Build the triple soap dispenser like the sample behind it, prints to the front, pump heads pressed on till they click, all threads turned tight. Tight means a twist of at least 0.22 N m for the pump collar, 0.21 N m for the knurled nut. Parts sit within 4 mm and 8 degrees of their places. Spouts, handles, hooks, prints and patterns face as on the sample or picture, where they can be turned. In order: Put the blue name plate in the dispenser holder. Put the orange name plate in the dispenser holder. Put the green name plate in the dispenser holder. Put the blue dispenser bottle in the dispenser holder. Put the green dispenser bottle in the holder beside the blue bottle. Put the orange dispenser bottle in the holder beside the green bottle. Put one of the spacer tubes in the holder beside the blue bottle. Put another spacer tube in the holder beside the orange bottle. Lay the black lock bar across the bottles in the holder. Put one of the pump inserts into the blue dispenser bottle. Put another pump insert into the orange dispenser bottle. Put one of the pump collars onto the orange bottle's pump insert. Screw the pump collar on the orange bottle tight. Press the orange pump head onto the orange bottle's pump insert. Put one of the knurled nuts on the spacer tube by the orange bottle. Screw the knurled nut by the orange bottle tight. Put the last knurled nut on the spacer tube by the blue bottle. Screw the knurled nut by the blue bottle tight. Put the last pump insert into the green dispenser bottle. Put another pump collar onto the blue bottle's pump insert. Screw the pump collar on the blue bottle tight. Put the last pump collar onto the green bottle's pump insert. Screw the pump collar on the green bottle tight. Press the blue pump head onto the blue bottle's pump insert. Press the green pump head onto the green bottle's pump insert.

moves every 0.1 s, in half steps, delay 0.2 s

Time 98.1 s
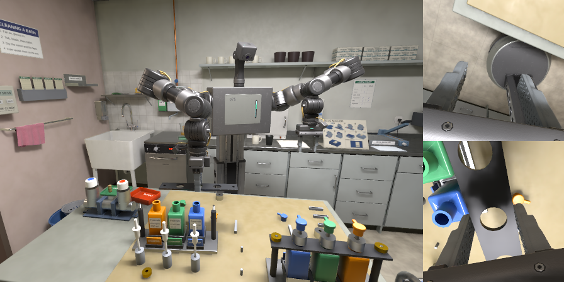C515 R492591428500600500505500600047e447497462 L620576491500600500400500498060e671480513

R477502481487500502500
R456504462476500502500
R446504454472500501500
R445504456472500501500
R450506460472500501500e450524521
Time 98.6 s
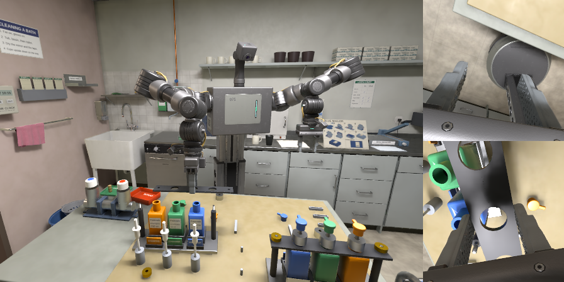C515 R485592421499599486505514599047e441498465 L620576491500600500400500498060e671480513

R458506462476500502500e456528518
R467506472482500502500
R479504482487500500500
R489504490494500500500
R495506496497500501500
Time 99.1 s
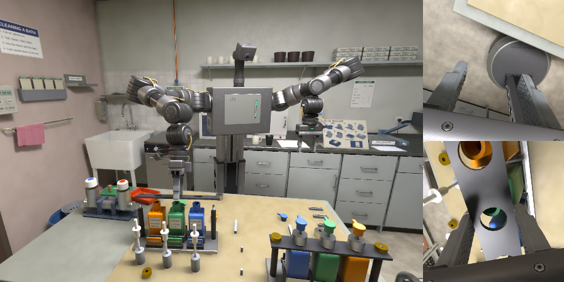C515 R474594413499594467505533594047e431503469 L620576491500600500400500498060e671480513

R498510499
R500514500
R501512498498500499500
R499508496500500500500
R499504496509500499500
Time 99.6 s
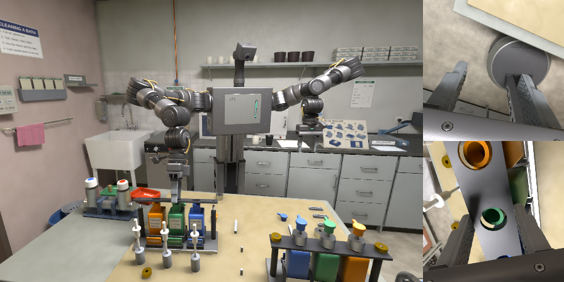C515 R473597412498594466505534594047e431505469 L620576491500600500400500498060e671480513

R500500494515500499500
R500500494526500498500
R501502496534500499500
R502502501536500500500
R501502504532500498500
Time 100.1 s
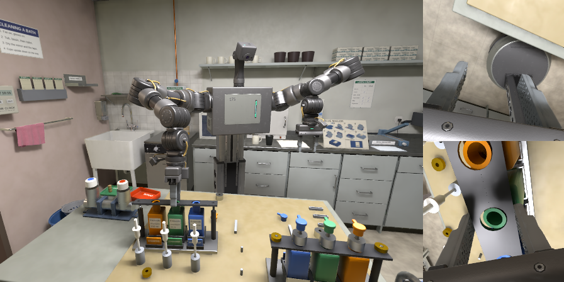C515 R473598410499598481505519598047e435505466 L620576491500600500400500498060e671480513

R501500504520500498500
hold
hold
R499500502500500500500
hold
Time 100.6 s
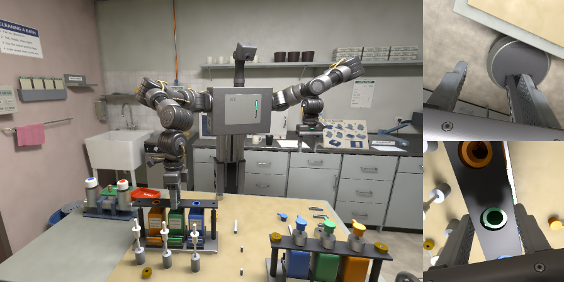C515 R473598411500600500505500600047e445506461 L620576491500600500400500498060e671480513

R502502501
R501506503
R500506500
R499506497
R500504500
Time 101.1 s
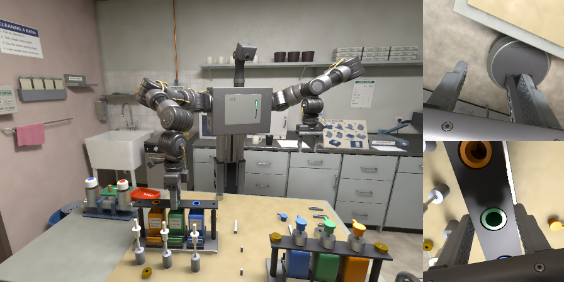C515 R473599411500600500505500600047e445506461 L620576491500600500400500498060e671480513

R501502504
R500506506491500501500
R499512502477500500500
R499514502475500500500
R499512502
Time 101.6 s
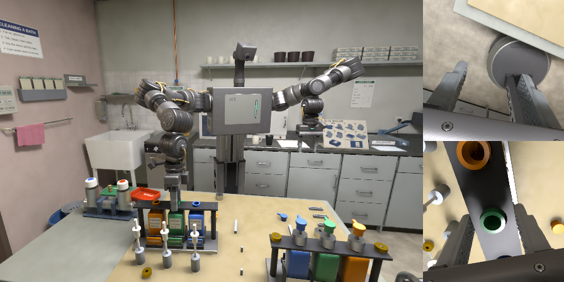C515 R474601411499600492505508600047e441507463 L620576491500600500400500498060e671480513

R499512502506500500500
R500512500525498500500
R501508498525500500500
R503504499513500500500
hold
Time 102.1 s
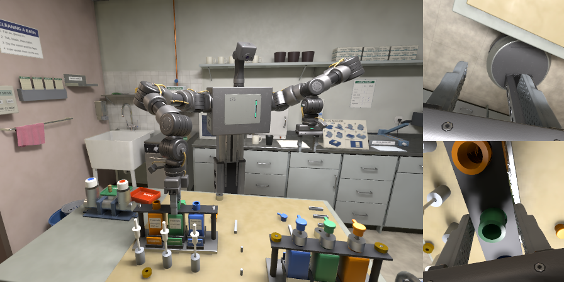C515 R474604411500600499505502600047e445509461 L620576491500600500400500498060e671480513

hold
hold
hold
R500502500500500500511
hold
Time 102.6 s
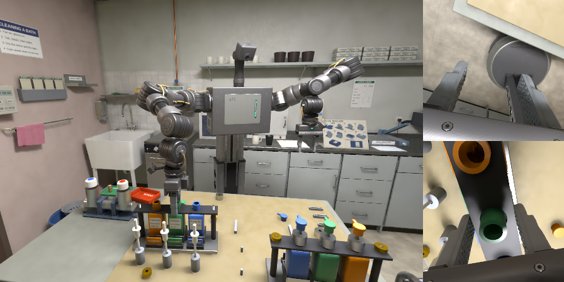C515 R473604411500600500505500600047e446510460 L620576491500600500400500498060e671480513

hold
hold
R499482496501502498500
R499454491499502497500
R495438479498506495500
